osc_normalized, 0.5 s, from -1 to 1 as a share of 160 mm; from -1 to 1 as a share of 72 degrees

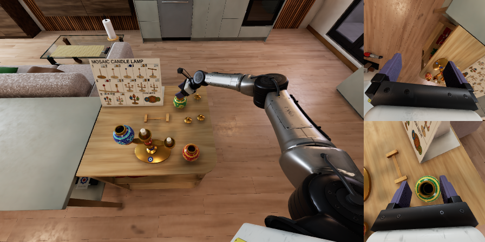R 672 -440 145, 58 41 -71, 57 -82 -1, 65. L 420 310 445, 0 0 -100, 93 -36 0, 94. Base. Camera 212 -46 753, 40 -36 -84, -66 -75 0

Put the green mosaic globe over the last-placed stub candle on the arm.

[0.003, 0.005, -0.163, 0.000, 0.000, -0.006, -0.37, 0.000, 0.000, 0.000, 0.000, 0.000, 0.000, -1.00, 0.000, 0.000, 0.000]
